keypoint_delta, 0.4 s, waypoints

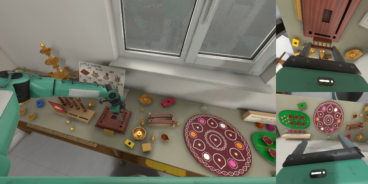R 586 256 258, 0 100 0, -100 0 0, 110. L -103 660 414, 24 97 -6, 24 0 97, 73. Base. Head 0 47. Camera 773, 0 73 68, 100 0 0

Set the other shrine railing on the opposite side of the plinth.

R499499499500501501500501501 L504508500499500489501500509 B500500500 E500500
